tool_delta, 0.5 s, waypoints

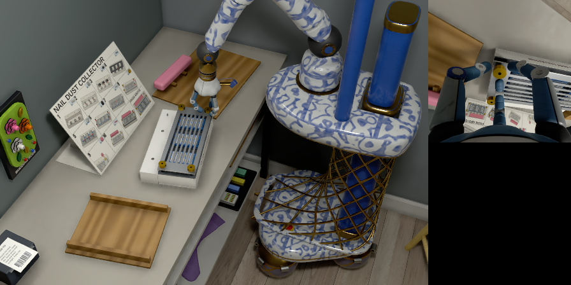R -39 1367 1535, -2 100 1, -47 0 -88, 34, tips 0 -26 146, 22 12 146, -22 12 146. Base. Camera 1462, -1 71 71, 100 1 0

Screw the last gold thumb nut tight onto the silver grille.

R500500500500500500472t500514496i484490494m515492495 B500500500
